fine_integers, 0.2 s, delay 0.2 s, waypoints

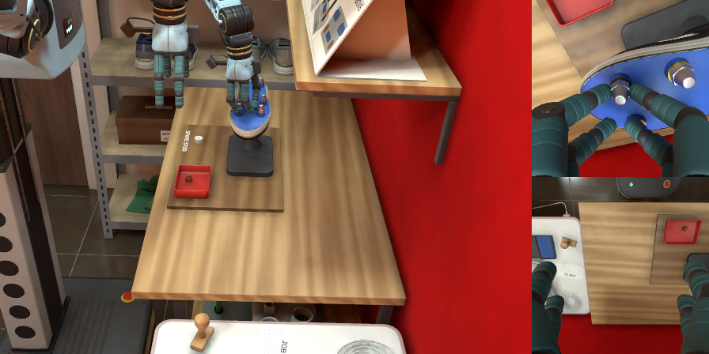R 359 -200 418, 0 0 -100, 0 100 0, 112, tips 19 -66 131, 19 66 131, -19 66 131, -19 -66 131. L 505 65 237, 12 -6 -99, 36 93 -1, 14, tips 19 15 131, 19 -15 131, -19 -12 131, -19 12 130. Base. Camera 495 -1264 940, 4 82 -57, 100 -2 5
35931,-20014,41826,-1,-31402,-35,11170,1859,-6584,13116,1857,6568,13122,-1857,6569,13122,-1857,-6569,13122,50505,6460,23708,5577,29561,-494,1378,1906,1482,13092,1857,-1515,13107,-1857,-1161,13053,-1857,1213,13041,0,0,0

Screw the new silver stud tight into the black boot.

35888,-19986,41845,-2,-31412,-28,11170,1859,-6583,13117,1857,6567,13123,-1857,6567,13123,-1857,-6567,13123,49297,5389,23721,18595,23993,-1430,0,1809,413,12652,1857,87,12473,-1857,-10,12522,-1857,78,12475,40,-9,-9
